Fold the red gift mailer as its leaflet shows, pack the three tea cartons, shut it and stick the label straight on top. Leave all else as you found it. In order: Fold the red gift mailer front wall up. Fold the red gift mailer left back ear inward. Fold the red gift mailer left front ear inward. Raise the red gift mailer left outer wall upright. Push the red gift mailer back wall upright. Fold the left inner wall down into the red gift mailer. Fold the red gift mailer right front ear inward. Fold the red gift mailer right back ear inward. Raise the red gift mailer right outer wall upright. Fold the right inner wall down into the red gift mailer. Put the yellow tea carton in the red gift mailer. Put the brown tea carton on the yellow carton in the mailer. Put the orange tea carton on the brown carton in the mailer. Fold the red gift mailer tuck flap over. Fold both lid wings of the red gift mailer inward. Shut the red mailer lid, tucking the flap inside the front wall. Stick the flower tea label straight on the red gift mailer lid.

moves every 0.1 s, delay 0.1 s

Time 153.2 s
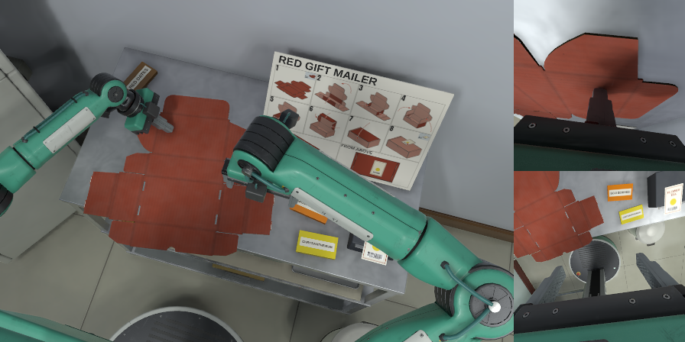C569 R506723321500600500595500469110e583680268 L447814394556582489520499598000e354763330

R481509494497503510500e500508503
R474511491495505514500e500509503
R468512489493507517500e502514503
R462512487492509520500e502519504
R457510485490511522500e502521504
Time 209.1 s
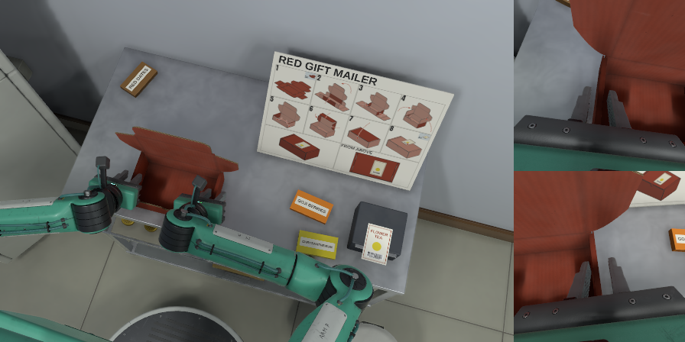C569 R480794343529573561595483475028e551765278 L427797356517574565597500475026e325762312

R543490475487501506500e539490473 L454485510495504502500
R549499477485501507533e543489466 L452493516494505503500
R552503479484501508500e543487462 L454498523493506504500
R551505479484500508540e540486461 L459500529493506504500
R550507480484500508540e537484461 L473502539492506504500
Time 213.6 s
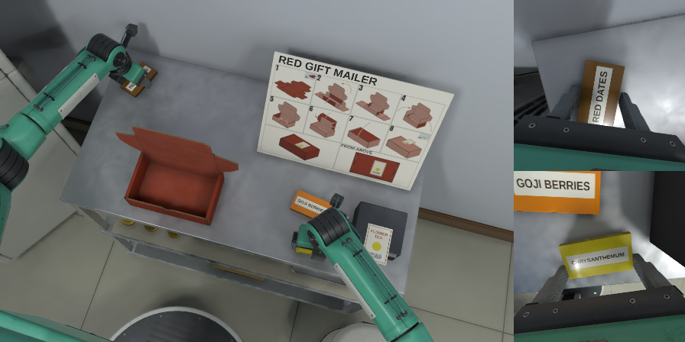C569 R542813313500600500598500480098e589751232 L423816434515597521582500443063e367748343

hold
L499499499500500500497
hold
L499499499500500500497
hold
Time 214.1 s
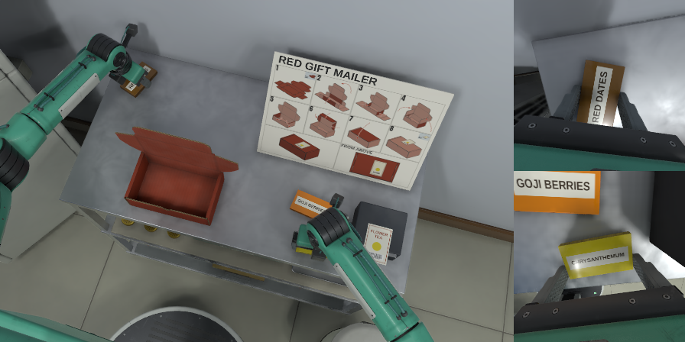C569 R542813313500600500598500480098e589751232 L423816434515597521582500443055e367748343

hold
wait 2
R498485500e502493504 L499490497e497494502
R494471501 L497480494
R484462507 L493472489500499500500
R473463513 L490471483500497499500
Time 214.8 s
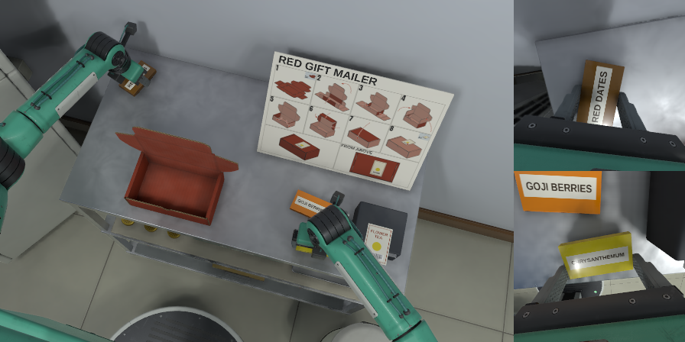C569 R541806313500600500598500479098e590748235 L422811433514597521582500443055e362745343

R462470521500501500500 L485473478500494499500
R456481525 L482477473500492500500
R453487526500501500500 L480482470499492500500
R453489526500501500500 L479486468499492500500
R453489525 L479488468499492500500
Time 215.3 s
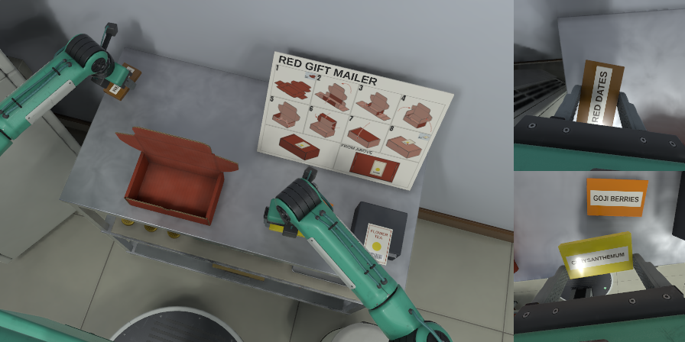C569 R523794324500600500598500478098e582752252 L414800423512597523588500452055e346744338

R451490524501501500500e471497546 L479488467500491500500e469495485
R450492521501502500500e473490545 L480488467500491500500
R450495517e470494540 L481490465499492500500
R448498514e465501536 L484491464499492499500
R447499512500501501500e465493536 L486492463499492499500
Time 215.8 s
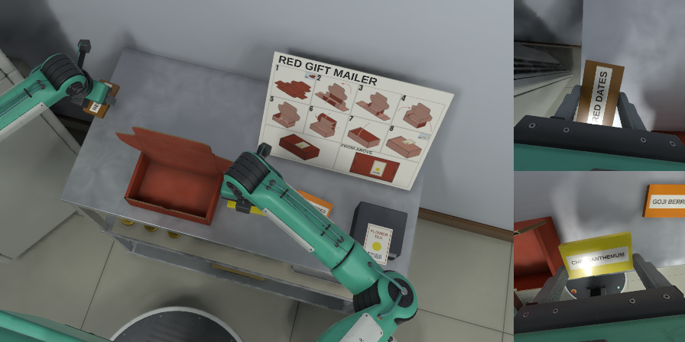C569 R494790337500600500597500476098e563752279 L403793405508597525595500468055e326741327

R448499512e465491534 L488494462499494500500
R448499512500501500500e460496531 L490496460
R447499511e456501528 L493498459
R448501511 L494498458
R452510511 L494498458
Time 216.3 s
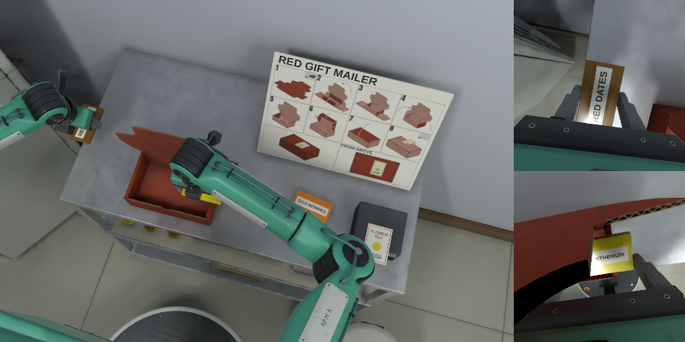C569 R469790343500600499597500475098e546750292 L397791387507597525597500475055e316739320

R459521509 L494498459
R474536505 L495498460
R490544501 L496498463
R499541499 L497498470
R501530499 L498498478
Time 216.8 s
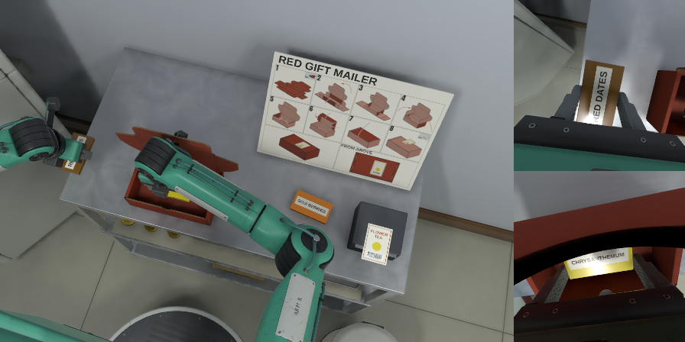C569 R451806347500600499597500475098e529757295 L394790365507597525597500474055e305733310

R501516499 L498499487
hold
hold
hold
hold
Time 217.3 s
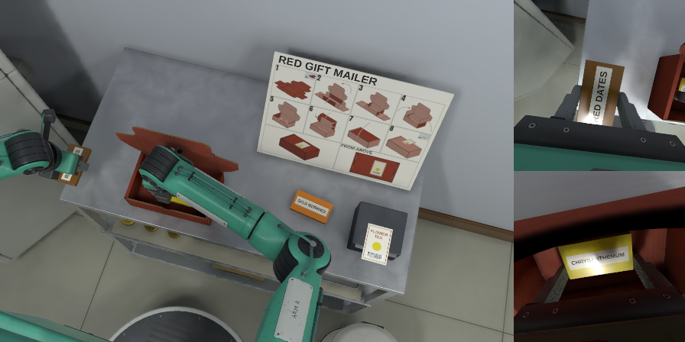C569 R451812347500600499597500475098e529759294 L393790361507597525597500474055e304732308

hold
L501498499
L502498499
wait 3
R501500499501500500511
hold
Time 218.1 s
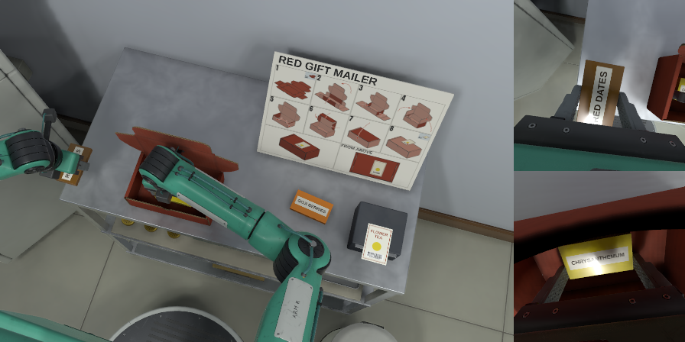C569 R451812347500600499597500475098e529759294 L393790361507597525597500474055e304733309

hold
hold
R500490500e501493504
R501475501
R504460503
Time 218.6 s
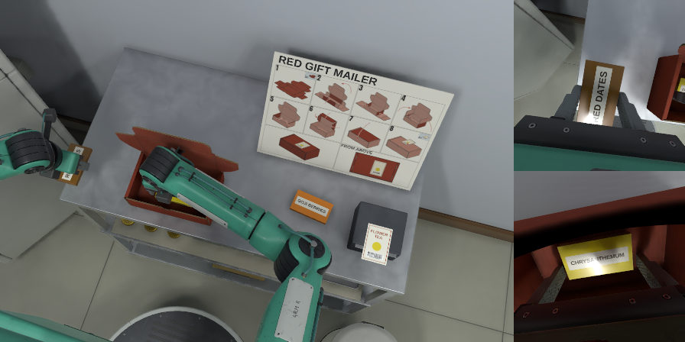C569 R451811347500600500597500474109e529758295 L393790361507597525597500474055e304733309

R508451502
R521455498
R538470491500501500500
R552487486499502500500e544495483 L507498496
R556496484499503500500e547497477 L519498493
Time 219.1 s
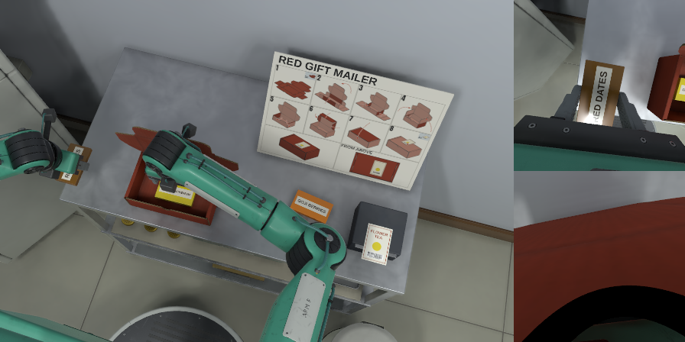C569 R462791346500600500596500474109e543750294 L393790361507597525597500474055e305733309

R556499483500504500500e546498473 L531499490
R556501482500504500500 L540500487
R556501483500504500500 L545499485e535525525
R556501484499503500500 L547498485e539524526
R556501488499503500500 L548499486
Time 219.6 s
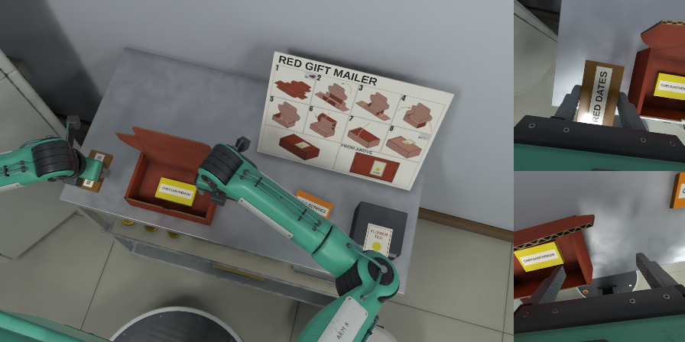C569 R492791338499600500595501467109e566749277 L412790355507597525597500474055e319745320

R557503495500504500500 L548501488
R556505503500504500500 L548501490
R556507509500504499500 L549501492
R554508512500504500500 L548502494
R553512510500504500500 L546502496e547512516
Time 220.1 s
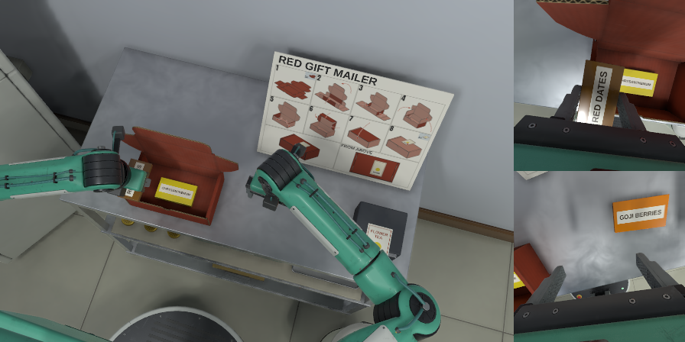C569 R521793339500600500592500461109e579746264 L437791350507597525597500474055e344756330

R547516506 L540502496e540507513
R537517500 L530501497
R522513496501501499500 L518500498
R508506497 L507499499
R501500499
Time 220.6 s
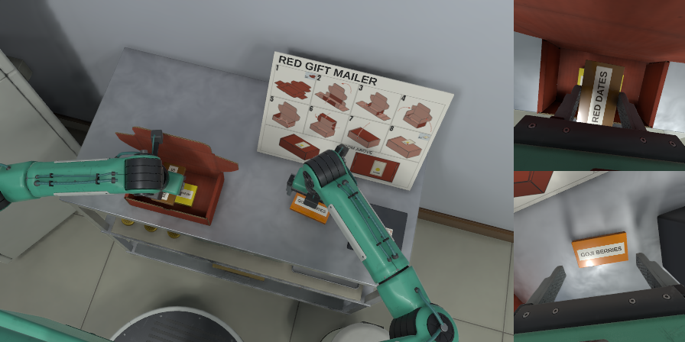C569 R541801340499600500591501458109e583746256 L454792349506597525597500474055e358759334

hold
R499499499
hold
hold
R499499499 L498500499
R498499499
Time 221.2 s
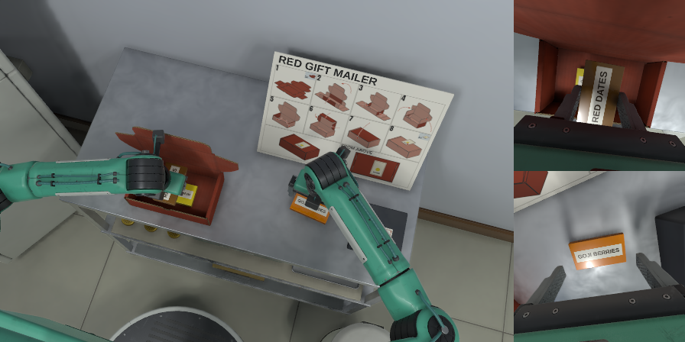C569 R541801340500600500591500458109e583746256 L453792349507597525597500474055e358759334

hold
R499499499
hold
R500501499 L500500500
R499510500e498501503 L501509502
R499521501 L502520505500499500500
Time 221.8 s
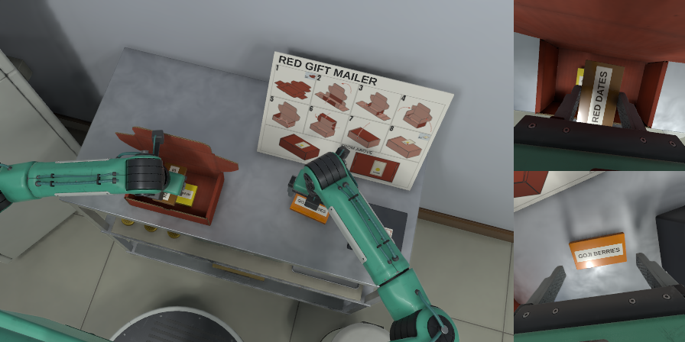C569 R540802340500600500591500458109e583746257 L453792349507597525597500474055e358759334

R499527501 L502531504
R500525499500500500497 L501536502
R499515499500500500496 L500532500
R499504499 L499523499500500500520
R499499499500500500497 L499512499
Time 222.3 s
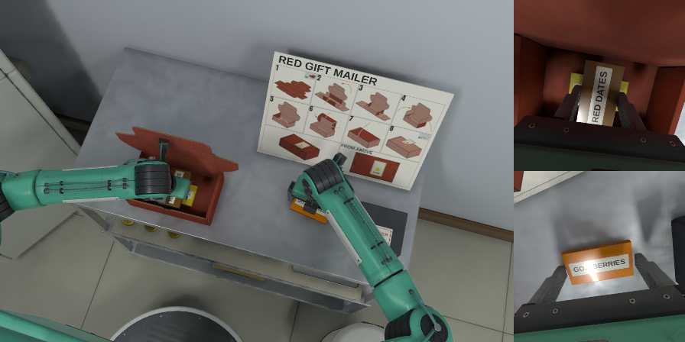C569 R540813341500600500591500458105e581749257 L454807351506597525597500475055e358764330

hold
R499499500500500500497
hold
R499499499500500500497
hold
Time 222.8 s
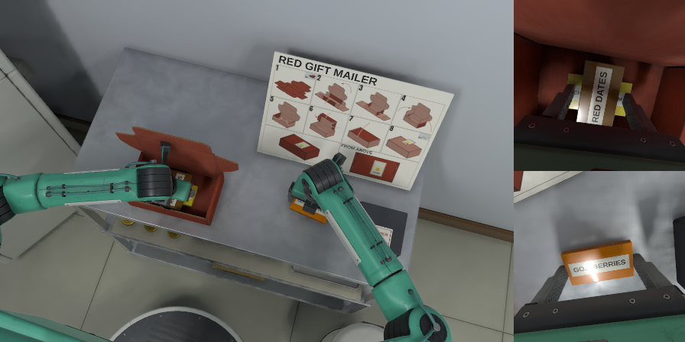C569 R540813341500600500591500458100e581749257 L454811351506597525597500475075e357765329

hold
L499497499
L499487498
L499474496
L496459495e500486511
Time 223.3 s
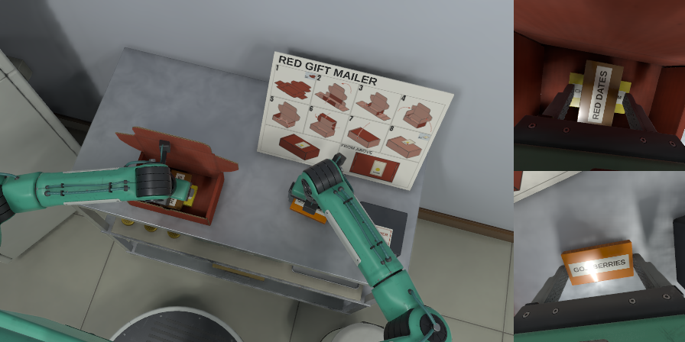C569 R540813341500600500591500458098e581749257 L454807350506597525597500475075e357765330

L491452494501500500497e496481512
L476455498501501499500
L463465501500505499497
L458476504501516497500
L461482504503527494497
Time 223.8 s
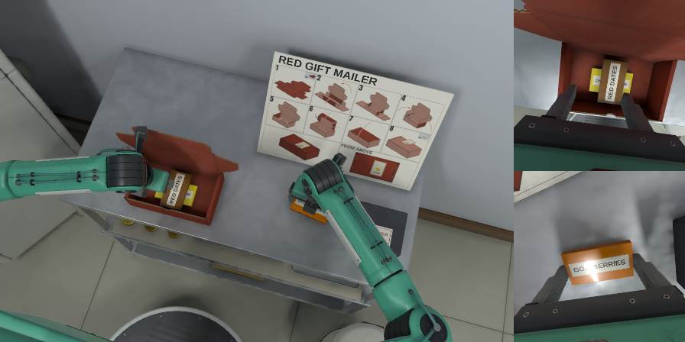C569 R540813341499600500591500458098e581749257 L441786350511596525594498466069e343753331

L463484504504533492500
L464484505505534491497
L465484507504534491500
L466484509504534492497
L467484513505534492500
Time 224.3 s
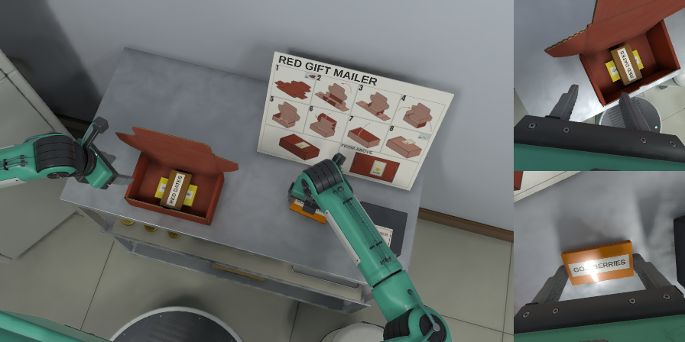C569 R540813341500600500591500458098e581749257 L422778354539591516557490418060e312736316

L469484517505535492497
L475484523505535492500
L485484527505534492497
L500488530504534492500
L515493530504533492497
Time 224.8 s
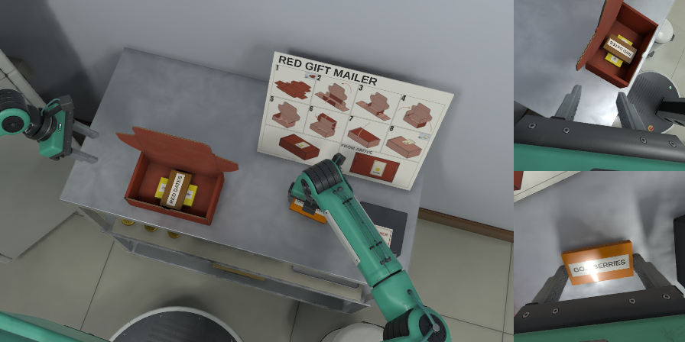C569 R540813341500600500591500458098e581749257 L412770367556583493498494400054e307730313

L528505526503523494500
L533516519502511497500
L529522508502504500500
L521522499501501501497
L511514496501500500496e507505504
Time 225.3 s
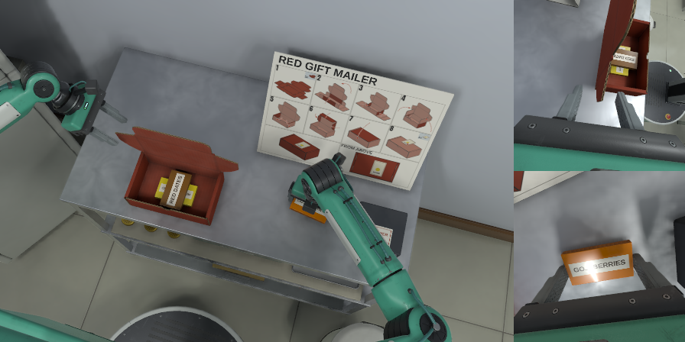C569 R540813341500600500591500458098e581749257 L426778375558580482475497403048e322741324

hold
L499499499501499500497
hold
L500499498500500500497
hold
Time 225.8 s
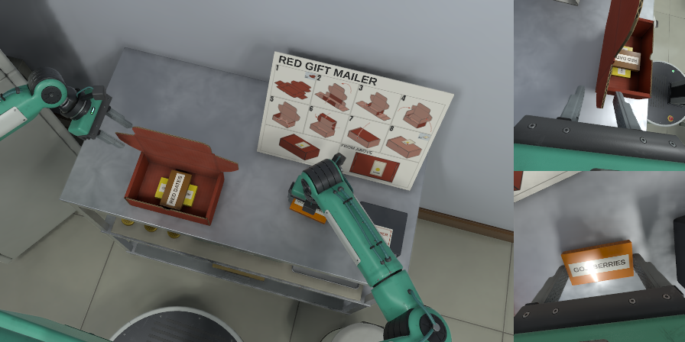C569 R540813341500600500591500458098e581749257 L427780375558580483475498403041e322741324

L500499499500500500497
hold
L500499499500500500497
hold
L500499499500500500497
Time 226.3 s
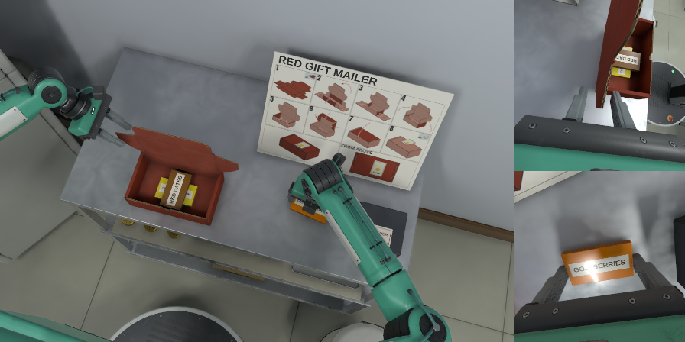C569 R540813341500600500591500458098e581749257 L427780375558580483475497403035e322741324

hold
L500499499500500500497
hold
L500499499500500500497
hold
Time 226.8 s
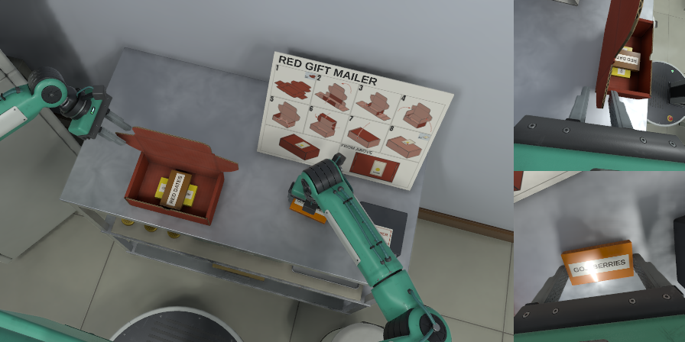C569 R540813341500600500591500458098e581749257 L427780375558580483475497403026e322741324

L500499499500500500497
hold
L500499499500500500497
hold
L500499498500500500497
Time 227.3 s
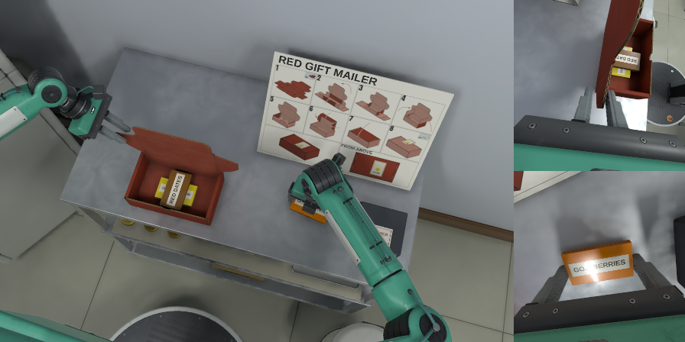C569 R540813341500600500591500458098e581749257 L427780375558580483475497403020e322741324

hold
L500499499500500500497
hold
L500499499500500500497
hold
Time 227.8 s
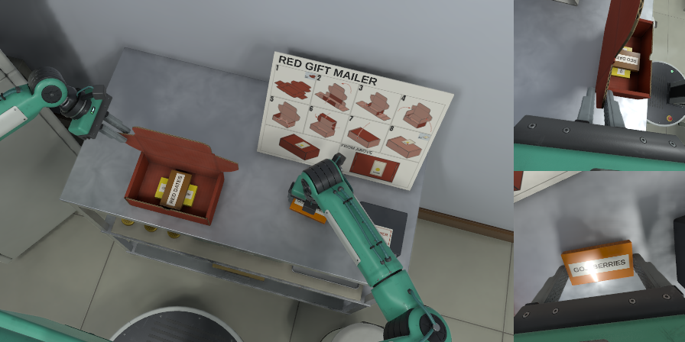C569 R540813341500600500591500458098e581749257 L427780375558580483475497403011e322741324

L500499499501500500497
hold
L500499499500500500500
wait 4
R501499499 L501498499
hold
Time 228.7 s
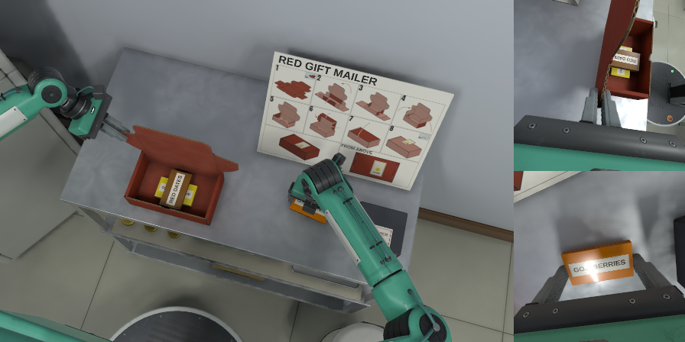C569 R540813341500600500591500458098e581749257 L427780375558580483475497403007e322741324

hold
hold
R498485500
R495471500
R484461498501499500500
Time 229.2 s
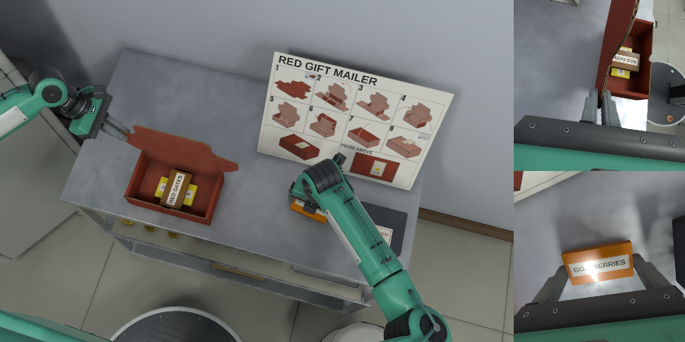C569 R540809341500600500591500458098e582748257 L427779375558580483475497403007e322741324

R472462494500498500500
R460470491500496500500
R453479490500496500500e489499520
R450485489500496500500
R449486490499495500500
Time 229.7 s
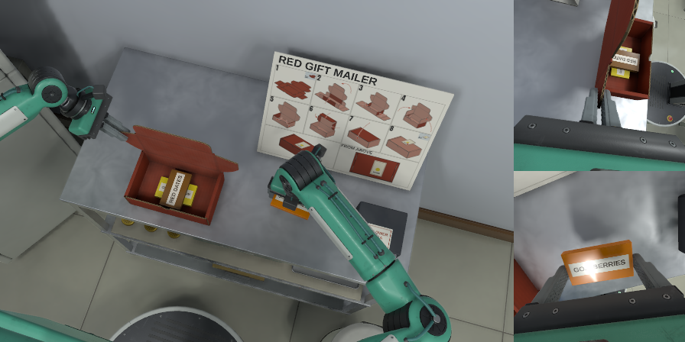C569 R522794338500600500593500462098e579746264 L427780375558580483475497403007e322741324

R448488494500495500500 L500499498
R447492499500496500500
R447495505500496500500
R448498510500496501500
R449499513500496501500e463502532
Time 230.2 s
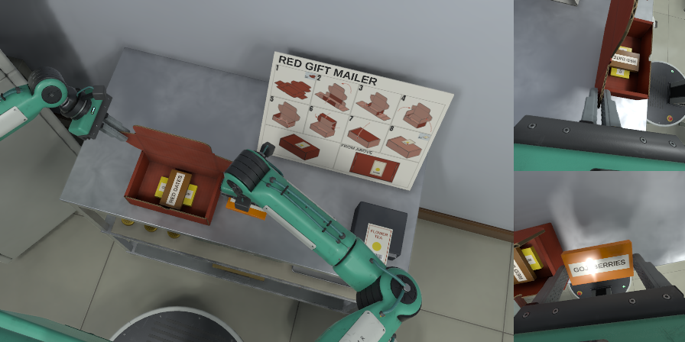C569 R497790337500600500595500469098e567749276 L427780375558580483475497403007e322741324

R449499514500496501500
R449498514500497500500
R448500514500498500500
R448501514
R452506513
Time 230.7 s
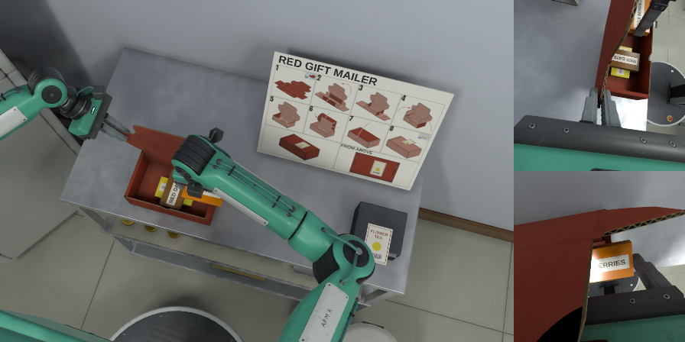C569 R467790345500600499597500475098e541750295 L427780375558580483475497403007e322741324

R462519510
R475532506e475510504
R489534502e487511499
R497527500e495510496
R501515499
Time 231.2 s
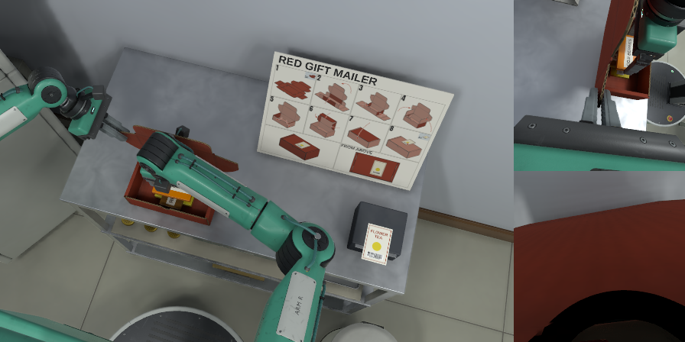C569 R452801349500600499597500475098e530754298 L427780375558580483475497403007e322741324

hold
hold
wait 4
R501499498
hold
hold
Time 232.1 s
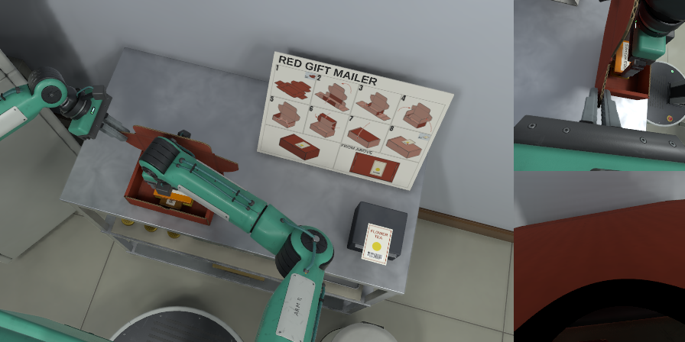C569 R452805349500600500597500475098e530755297 L427780375558580483475497403007e322741324

hold
R501499499500500500511
hold
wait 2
R500491498
R500478497
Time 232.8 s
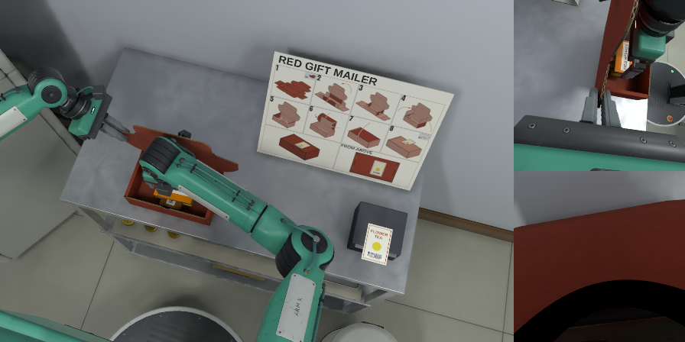C569 R452805349500600499597500475109e530755297 L427780375558580483475497403007e322741324

R500465496499503503500
R501460496496509508500
R504460495492515513489
R509464493489519517500 L501499499
R514468492488521519482e522509485
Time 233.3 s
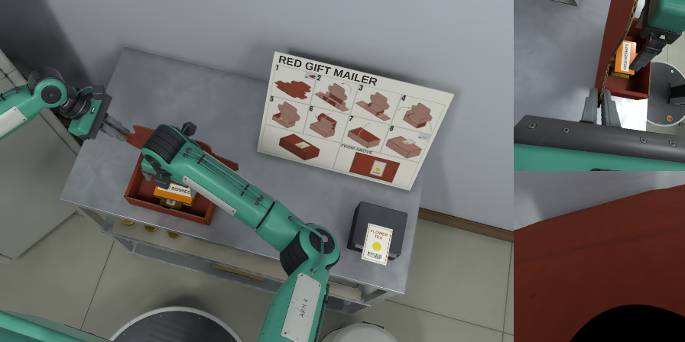C569 R453787348486599493591510460098e535754295 L427780375558580483475497403007e322741324

R519471491488521519500
R521472490488521519483
R522473490488522520500
R523473491488522520482
R523474491488522519500
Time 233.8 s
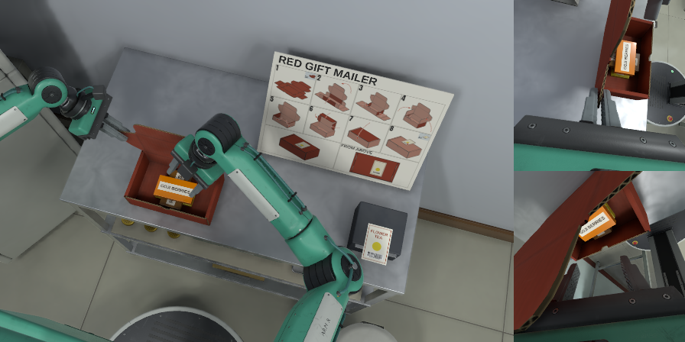C569 R463773343448584486562526426053e548762283 L427780375558580483475497403007e322741324

R523474493488521519500
R524475498488521519500
R526477502488522520500
R527479506488522520500
R527480509488521520500
